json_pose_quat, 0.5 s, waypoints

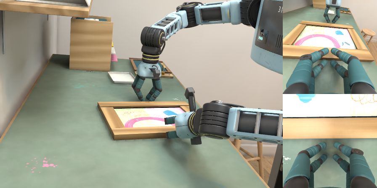R 437 -203 19, 0 0 -100, 99 17 0, 16, tips 18 -16 131, 19 17 131, -19 15 131, -19 -15 131. L 396 96 40, 11 -88 -47, -98 -17 9, 4, tips 19 10 131, 19 -10 131, -19 -15 134, -19 9 132. Base. Camera 641 897 396, -16 -94 -31, -99 13 10
{"right": {"position": [0.437, -0.203, 0.019], "rotation": [0.001, 0.645, 0.764, 0.001], "gripper": 0.016, "thumb": [0.018, -0.016, 0.131], "index": [0.019, 0.017, 0.131], "middle": [-0.019, 0.015, 0.131], "ring": [-0.019, -0.015, 0.131]}, "left": {"position": [0.396, 0.096, 0.040], "rotation": [0.360, 0.669, -0.535, 0.370], "gripper": 0.004, "thumb": [0.019, 0.010, 0.131], "index": [0.019, -0.010, 0.131], "middle": [-0.019, -0.015, 0.134], "ring": [-0.019, 0.009, 0.132]}, "base": [0.000, 0.000, 0.000]}

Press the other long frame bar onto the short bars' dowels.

{"right": {"position": [0.328, -0.226, 0.019], "rotation": [0.000, 0.645, 0.764, 0.000], "gripper": 0.012, "thumb": [0.019, -0.014, 0.131], "index": [0.019, 0.014, 0.131], "middle": [-0.019, 0.014, 0.132], "ring": [-0.019, -0.014, 0.131]}, "left": {"position": [0.285, 0.080, 0.047], "rotation": [0.365, 0.692, -0.533, 0.322], "middle": [-0.019, -0.011, 0.132]}, "base": [0.000, 0.000, -0.001]}
